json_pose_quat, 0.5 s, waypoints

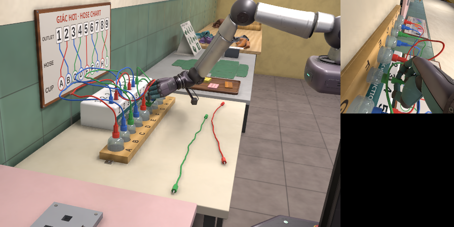R 766 14 95, 90 -1 -44, 7 99 11, 2, tips 15 33 107, 19 55 109, 6 45 62, -10 43 56, -22 42 51. Base. Camera 368 1385 566, 19 -92 -35, -97 -23 6
{"arm": {"position": [0.766, 0.014, 0.095], "rotation": [0.530, 0.059, 0.845, 0.029], "gripper": 0.002, "thumb": [0.015, 0.033, 0.107], "index": [0.019, 0.055, 0.109], "middle": [0.006, 0.045, 0.062], "ring": [-0.010, 0.043, 0.056], "little": [-0.022, 0.042, 0.051]}, "base": [0.000, 0.000, 0.000]}

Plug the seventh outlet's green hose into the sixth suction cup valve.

{"arm": {"position": [0.767, 0.013, 0.088], "rotation": [0.520, 0.070, 0.850, 0.048], "gripper": 0.000, "thumb": [0.019, 0.048, 0.098], "index": [0.022, 0.038, 0.098], "middle": [0.006, 0.045, 0.061], "ring": [-0.010, 0.044, 0.055], "little": [-0.022, 0.043, 0.050]}}
